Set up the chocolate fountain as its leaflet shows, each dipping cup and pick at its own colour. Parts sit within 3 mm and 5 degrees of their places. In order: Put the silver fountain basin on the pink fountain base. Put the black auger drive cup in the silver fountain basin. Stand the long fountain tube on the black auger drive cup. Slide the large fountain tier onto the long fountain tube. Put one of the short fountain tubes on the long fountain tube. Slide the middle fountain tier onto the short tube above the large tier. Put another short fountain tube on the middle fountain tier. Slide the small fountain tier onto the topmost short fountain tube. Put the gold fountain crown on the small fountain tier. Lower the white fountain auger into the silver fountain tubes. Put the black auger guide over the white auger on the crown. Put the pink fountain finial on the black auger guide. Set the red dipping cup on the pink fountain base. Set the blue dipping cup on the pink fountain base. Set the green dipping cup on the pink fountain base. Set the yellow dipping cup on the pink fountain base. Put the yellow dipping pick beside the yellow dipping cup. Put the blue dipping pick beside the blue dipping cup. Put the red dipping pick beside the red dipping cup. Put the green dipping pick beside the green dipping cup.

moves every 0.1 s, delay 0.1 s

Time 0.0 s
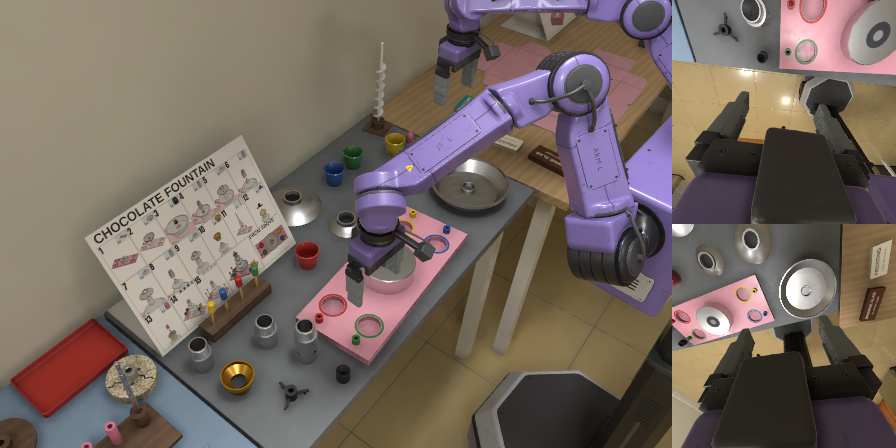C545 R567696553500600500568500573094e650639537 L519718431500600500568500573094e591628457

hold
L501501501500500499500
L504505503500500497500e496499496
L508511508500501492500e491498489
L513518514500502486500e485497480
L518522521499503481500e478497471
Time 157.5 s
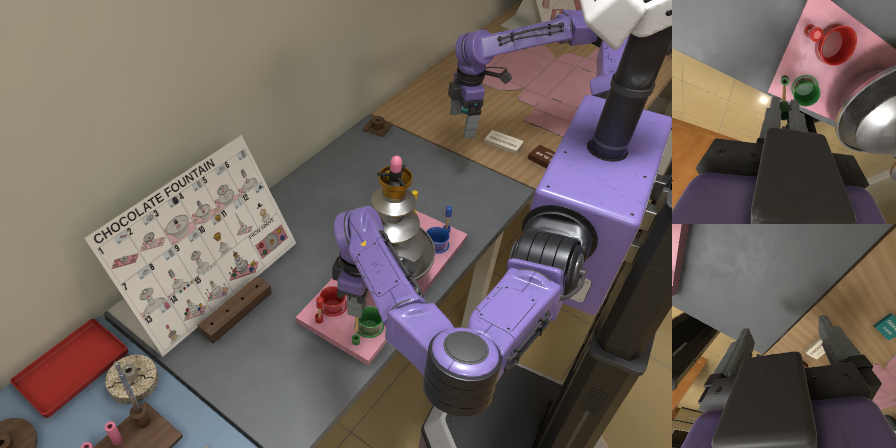C545 R582739583500600500479500598094e665676595 L511746438500600499534501594013e543678361

L501519500501500501500e499513500
L500518500e498509501
L500519500e497507502
L500520500e497505502
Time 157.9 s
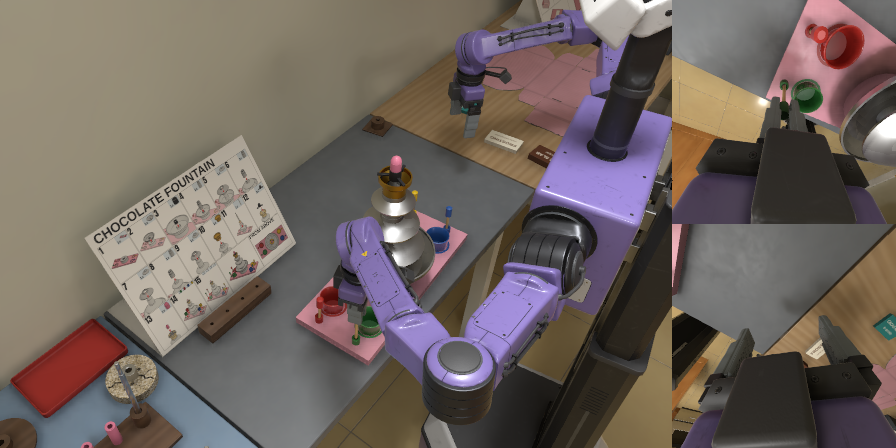C545 R582739583500600500479500598094e665676595 L512752438499600500534500594013e542683361

L500519500e497503502
L500514500e498501502
Le499501501
hold
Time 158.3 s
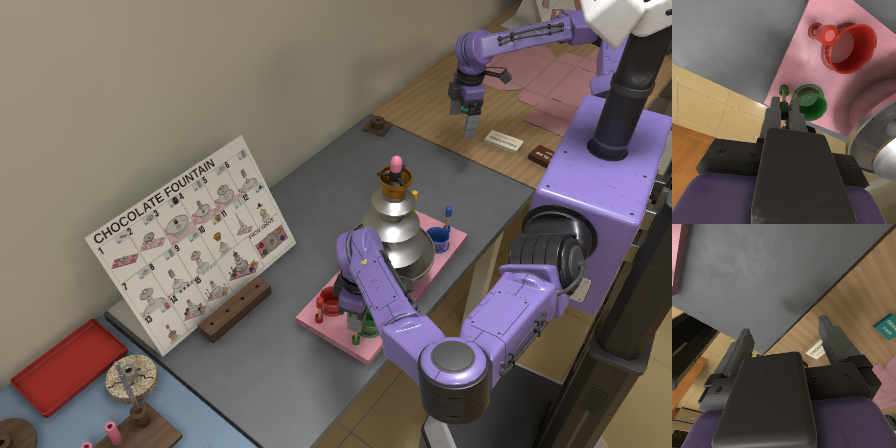C545 R582739583500600500479500598094e665676595 L512759438499600500534500594013e541684362

hold
hold
hold
L500500500500500500509
hold
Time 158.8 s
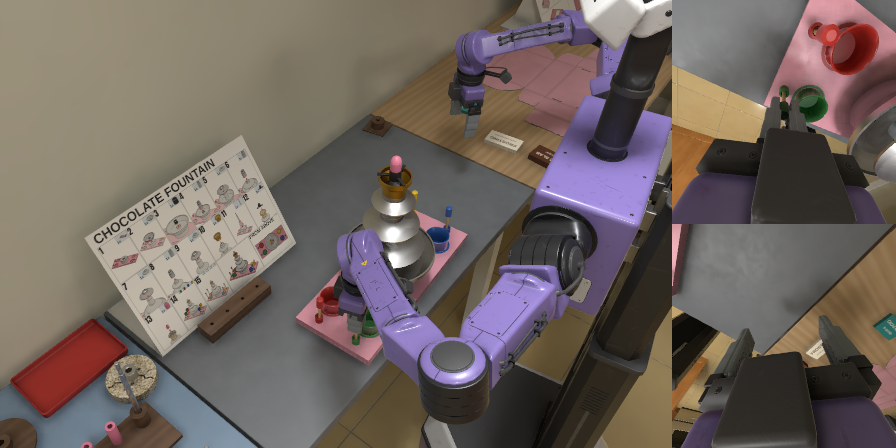C545 R582739583500600500479500598094e665676595 L512759438499600500534500594013e541684362

L500500500500500500510
hold
hold
hold
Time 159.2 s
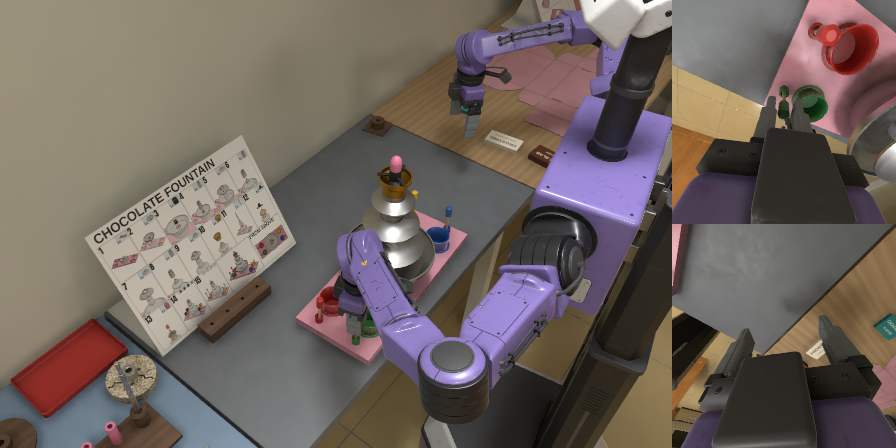C545 R582739583500600500479500598094e665676595 L512759438499600500534500594023e541684362

hold
L500500500500500500493
hold
hold
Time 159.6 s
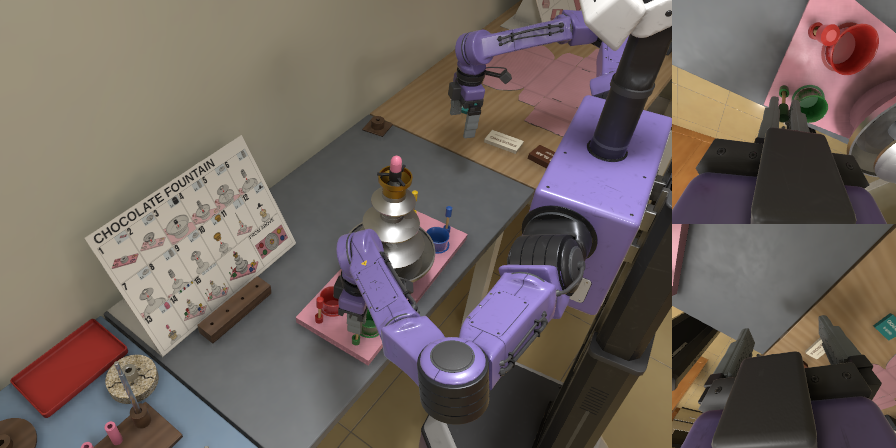C545 R582739583500600500479500598094e665676595 L512759438499600500534500594016e541684362

hold
hold
L500500500500500500513
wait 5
L500498500
L500489500
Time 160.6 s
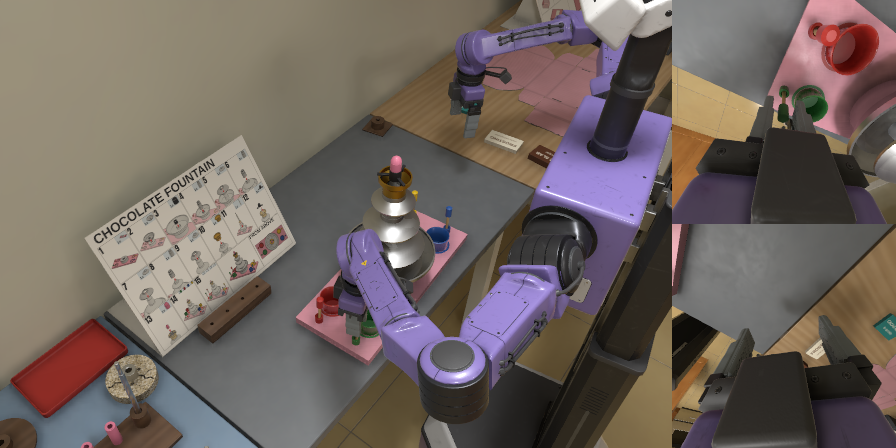C545 R582739583500600500479500598094e665676595 L512759438499600500534500594029e541684362

L500478501500500500540
L497465503500500500540e502501498
L492456506500500500540e497491504
L485452511500500500524e491474512
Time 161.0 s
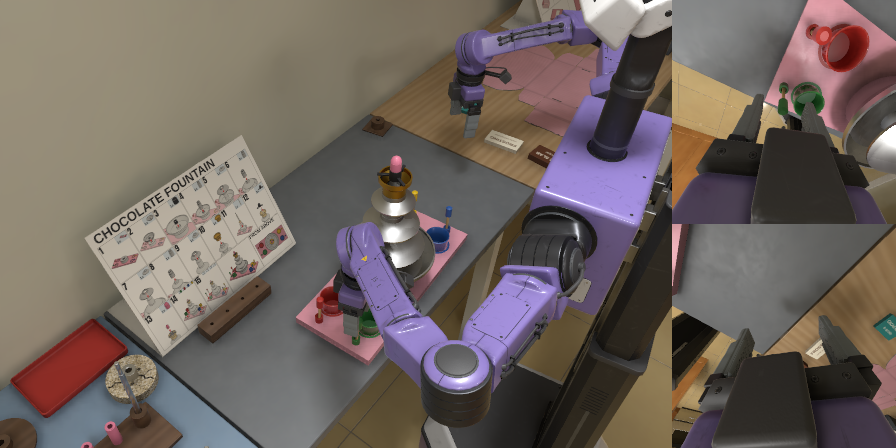C545 R582739583500600500479500598094e665676595 L511753438499600500534500594069e542685361

L480455515e487463518
L480471516
L485489513
L491501507
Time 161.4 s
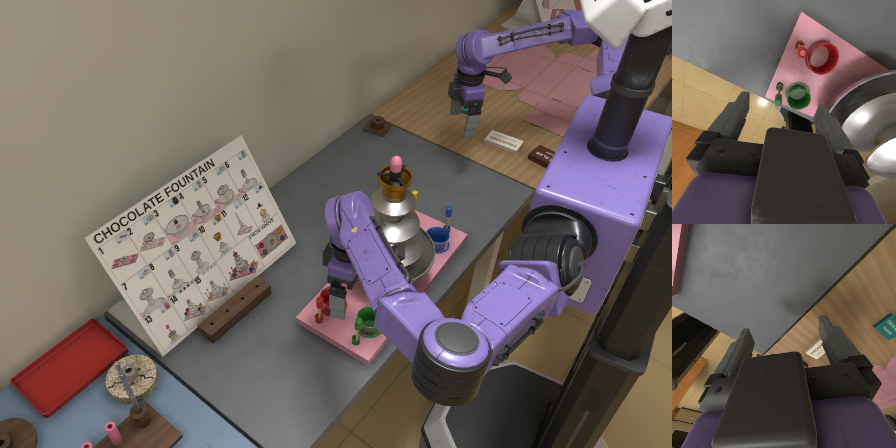C545 R582739583500600500479500598094e665676595 L506739442499600500534500594093e539675365

hold
hold
hold
hold
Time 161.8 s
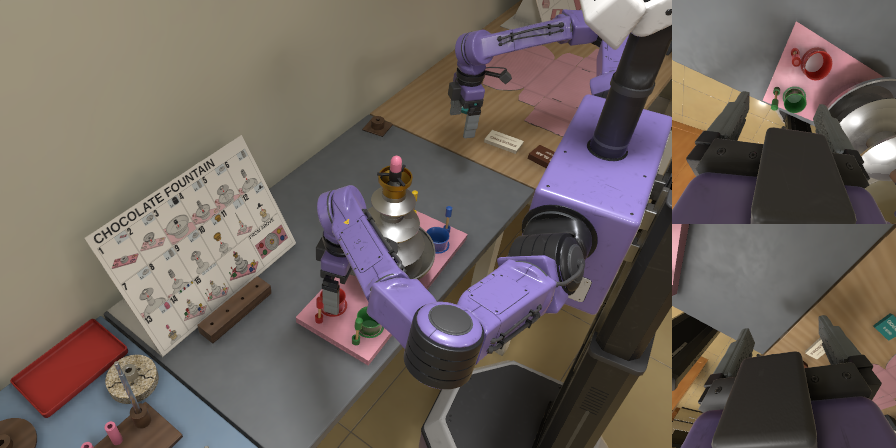C545 R582739583500600500479500598094e665676595 L503739444499600500534500594093e537672368

hold
hold
L500500500
hold
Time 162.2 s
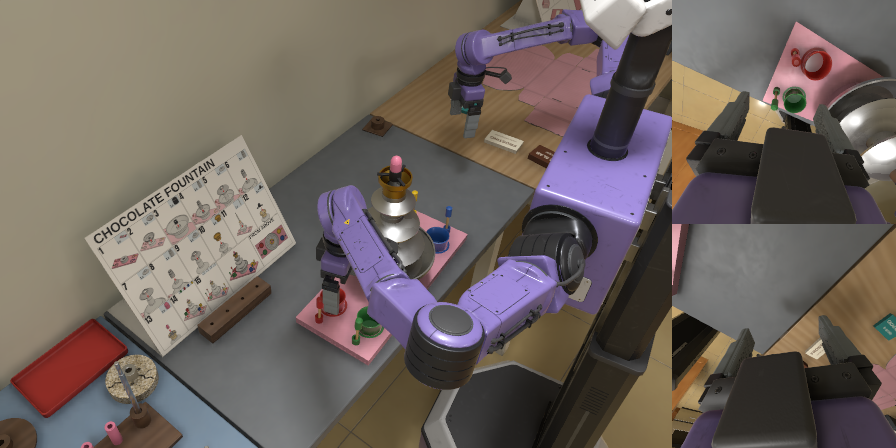C545 R582739583500600500479500598094e665676595 L503739444499600500534500594093e537672368

hold
hold
hold
hold
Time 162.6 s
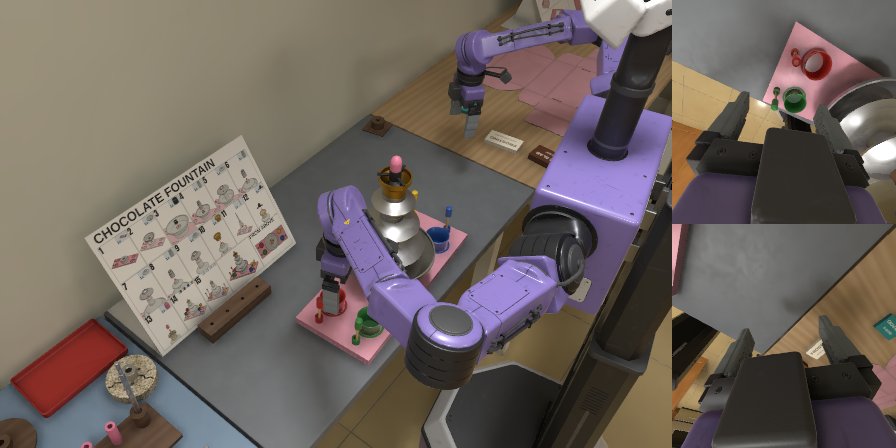C545 R582739583500600500479500598094e665676595 L503739444499600500534500594093e537672368

done
